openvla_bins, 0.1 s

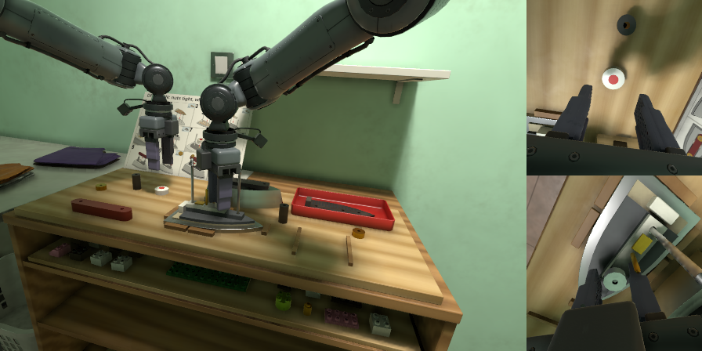R -96 54 605, -6 95 32, -52 -30 80, 35. L -271 -35 733, -7 95 31, 24 -29 93, 52. Base. Camera 321, 7 -95 -31

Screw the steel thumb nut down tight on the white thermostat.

128 128 129 124 161 140 0 128 128 128 128 128 128 140 128 128 128
